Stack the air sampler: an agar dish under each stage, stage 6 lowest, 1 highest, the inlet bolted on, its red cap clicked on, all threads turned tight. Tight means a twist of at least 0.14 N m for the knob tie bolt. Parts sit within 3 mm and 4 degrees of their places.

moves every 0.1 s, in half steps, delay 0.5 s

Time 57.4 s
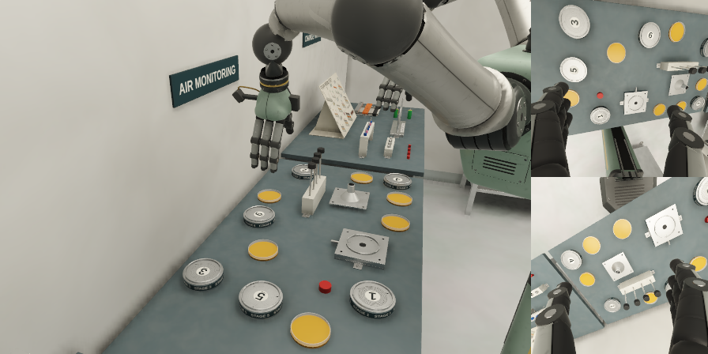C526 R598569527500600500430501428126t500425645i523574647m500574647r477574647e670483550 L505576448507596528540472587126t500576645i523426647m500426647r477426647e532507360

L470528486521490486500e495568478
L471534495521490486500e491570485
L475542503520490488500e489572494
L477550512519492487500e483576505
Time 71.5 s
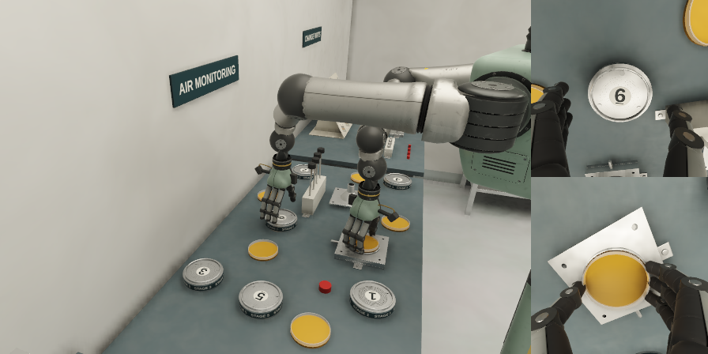C526 R570660477500600500430500428084t500444645i523541646m500546647r477541647e602558535 L513655515500600500559500581126t500575645i523427647m500427647r477427647e519548449

R502484501t500495500i500512500m500508500r500512500 Lt500507500i500511500m500498500r500511500
R502476501t500494500i500515500m500511500r500515500 L503500500t500499501i500499500m500502501r500499500
R505472504t500493500i500515500m500512500r500515500 Lt500488502i500501500m500506501r500501500
R510468523t500491500i500513499m500512499r500513499 Lt500476502i500502500m500512501r500502500
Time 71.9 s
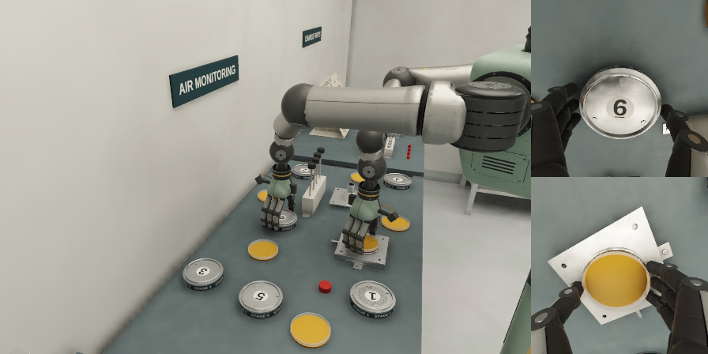C526 R570660478500600500430500428088t500442645i523543647m500548647r477543647e602558535 L513663515500600498558501581106t500563645i523439647m500439647r477439647e521553452

R515466545t500492500i500510499r500510499e521454538 Lt500477502i500509501m500512501r500509501
R525468571t500495500e534438553 Lt500479501i500514500m500516500r500513500
R529468591t500499500i500503500m500502500e551448567 L504496498t500479500m500517500r500514500
R533472602t500502500e566464577 L502484494t500478501
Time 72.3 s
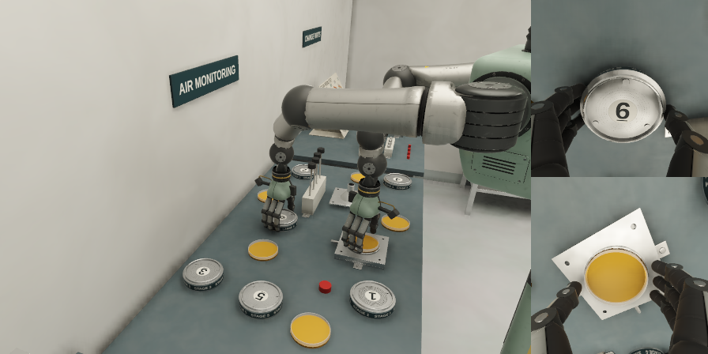C526 R569657477500600500430500428099t500438645i523553647m500555647r477553648e602556535 L513664515500600498558501581109t500568645i523449647m500440647r477449647e521554452

R534474605 L503468490i500512500m500515501
R534478605 L510454472
R531480605 L523448452
R531484605 L544448443
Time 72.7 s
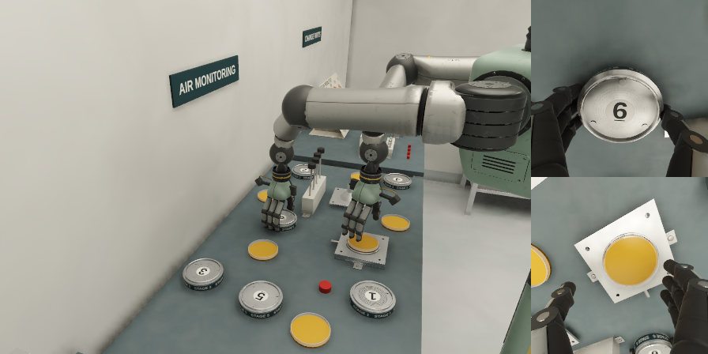C526 R573650490500600501430500428119t500429645i523567646m500567646r477566647e610545547 L513664515500600498558501581102t500562645i523447647m500442647r477447647e521554452

R530486606e576480543 L563454438
R531492608e573482536 L581466442498498499500e483478461
R530494609e572492532 L589478444e490486471
R528498608e567506529 L592488451e494496479
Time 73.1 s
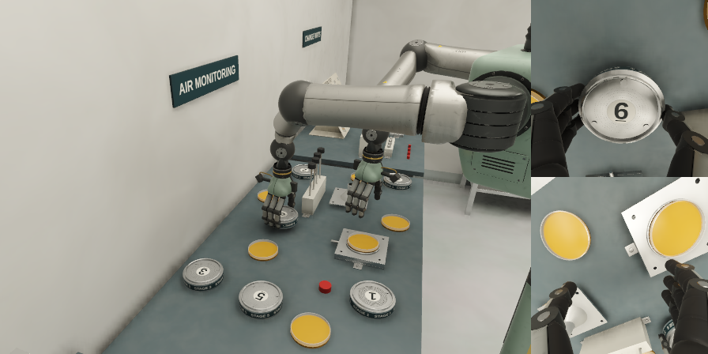C526 R580645513500600500430500428118t500431645i523567646m500567647r477567647e627539562 L514657511499600499559502581102t500563645i523448646m500443646r477448646e517548445

R526500611 L596496452e498506493
R524504610 L594502450e498510499
R521508607 L593506449e502512507
R521514607 L594506450e508514519
